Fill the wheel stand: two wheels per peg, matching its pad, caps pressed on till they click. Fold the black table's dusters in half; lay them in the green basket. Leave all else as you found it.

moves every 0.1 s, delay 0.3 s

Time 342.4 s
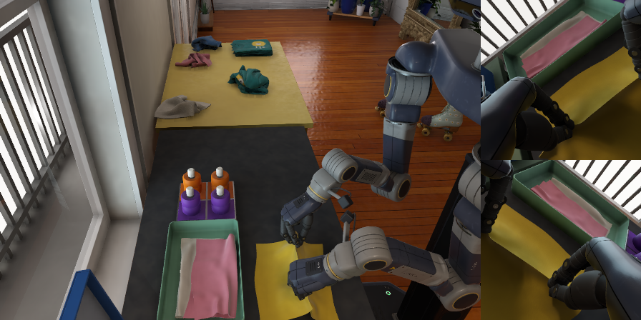C536 R543689423506599485402503482000t516541625i523548625m507553626r490543556l478542551e621681470 L542689388505599515599497488000t515460625i523455624m508451626r490457556l478459551e626683382

R499485501 L501485501
R499485501e497494483 L501485501
R499485501 L500485501
R499484501 L499485501
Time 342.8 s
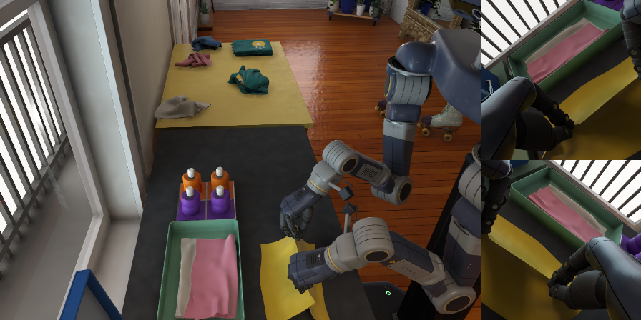C536 R542682423506599485402503482000t516541625i523548625m507553626r490543556l478542551e619680464 L541682388505599515599497488000t515460625i523455624m508451626r490457556l478459551e621683381

R497484502 L498484502
R496484502 L497484502
R495484503 L496484503
R493484504 L495484504
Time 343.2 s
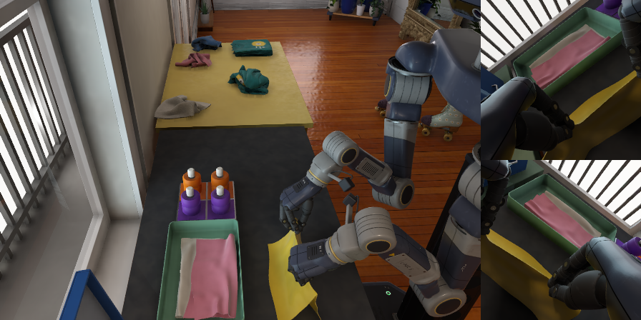C536 R541675424505599485402503482000t516541625i523548625m507553626r490543556l478542551e617677458 L541676389505599515599497488000t515460625i523455624m508451626r490457556l478459551e614682379

R492485504 L493484504
R491485505 L492484504
R490485505 L491484505
R490485505 L491484506
